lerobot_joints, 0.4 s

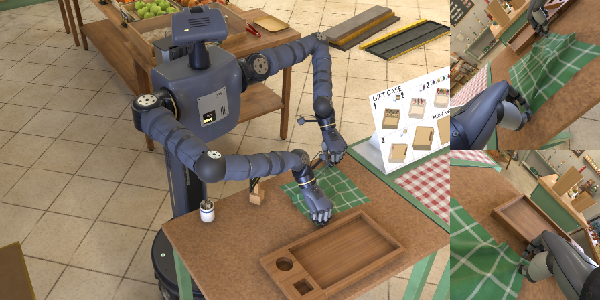R joints 87 2 -106 82 50 -72 94, 573 86 15, 1 0 -100, 100 -2 1, 5, tips 15 33 124, 15 62 125, 6 44 74, -10 41 66, -21 39 60. L joints 37 92 -62 133 47 -41 45, 399 323 14, 0 -1 -100, -97 26 0, 0, tips 15 -38 123, 16 -55 124, 7 -44 69, -10 -41 61, -21 -40 55. Torso joints 655. Base. Camera 1248 -795 1169, -63 47 -62, 61 79 -3
{"right_j1.pos": 87.4, "right_j2.pos": 2.0, "right_j3.pos": -105.8, "right_j4.pos": 82.3, "right_j5.pos": 50.4, "right_j6.pos": -72.4, "right_j7.pos": 93.7, "right_grip.pos": 5, "right_thumb_x.pos": 15.0, "right_thumb_y.pos": 33.1, "right_thumb_z.pos": 123.8, "right_index_x.pos": 15.4, "right_index_y.pos": 61.8, "right_index_z.pos": 125.2, "right_middle_x.pos": 6.4, "right_middle_y.pos": 43.5, "right_middle_z.pos": 74.4, "right_ring_x.pos": -9.6, "right_ring_y.pos": 40.5, "right_ring_z.pos": 65.8, "right_little_x.pos": -21.4, "right_little_y.pos": 39.1, "right_little_z.pos": 59.7, "left_j1.pos": 36.8, "left_j2.pos": 91.9, "left_j3.pos": -61.8, "left_j4.pos": 133.1, "left_j5.pos": 46.9, "left_j6.pos": -40.5, "left_j7.pos": 45.0, "left_grip.pos": 0, "left_thumb_x.pos": 15.2, "left_thumb_y.pos": -37.7, "left_thumb_z.pos": 123.0, "left_index_x.pos": 16.3, "left_index_y.pos": -55.4, "left_index_z.pos": 124.1, "left_middle_x.pos": 6.8, "left_middle_y.pos": -44.0, "left_middle_z.pos": 68.7, "left_ring_x.pos": -9.7, "left_ring_y.pos": -41.1, "left_ring_z.pos": 61.2, "left_little_x.pos": -21.3, "left_little_y.pos": -40.0, "left_little_z.pos": 55.3, "t1.pos": 654.6, "forward.pos": 0.0, "left.pos": 0.0, "turn_left.pos": 0.0}

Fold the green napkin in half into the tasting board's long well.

{"right_j1.pos": 88.0, "right_j2.pos": 2.1, "right_j3.pos": -105.3, "right_j4.pos": 82.6, "right_j5.pos": 51.0, "right_j6.pos": -72.9, "right_j7.pos": 93.2, "right_grip.pos": 3, "right_thumb_x.pos": 15.0, "right_thumb_y.pos": 36.7, "right_thumb_z.pos": 123.5, "right_index_x.pos": 16.1, "right_index_y.pos": 57.4, "right_index_z.pos": 124.7, "right_middle_x.pos": 6.4, "right_middle_y.pos": 43.5, "right_middle_z.pos": 73.4, "right_ring_x.pos": -9.6, "right_ring_y.pos": 40.5, "right_ring_z.pos": 64.8, "right_little_x.pos": -21.4, "right_little_y.pos": 39.1, "right_little_z.pos": 58.7, "left_j1.pos": 37.3, "left_j2.pos": 92.5, "left_j3.pos": -61.1, "left_j4.pos": 133.5, "left_j5.pos": 48.5, "left_j6.pos": -41.1, "left_j7.pos": 44.3, "left_grip.pos": 1, "left_thumb_x.pos": 15.3, "left_thumb_y.pos": -35.5, "left_thumb_z.pos": 123.7, "left_index_x.pos": 15.5, "left_index_y.pos": -58.8, "left_index_z.pos": 125.3, "left_middle_x.pos": 5.8, "left_middle_y.pos": -44.0, "left_middle_z.pos": 71.4, "left_ring_x.pos": -9.6, "left_ring_y.pos": -40.5, "left_ring_z.pos": 64.0, "left_little_x.pos": -21.4, "left_little_y.pos": -39.0, "left_little_z.pos": 57.7, "t1.pos": 654.3, "forward.pos": 0.0, "left.pos": 0.0, "turn_left.pos": 0.0}
